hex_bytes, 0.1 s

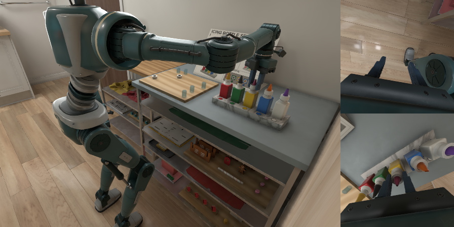R 359 324 750, -1 100 0, 44 0 -90, 28. L -450 847 1082, -1 100 -1, 71 -1 -71, 61. Base. Camera 1309, 1 53 85, 100 -1 0

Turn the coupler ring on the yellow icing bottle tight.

7FF80080080580BA9AC98800800800800800800713800800800
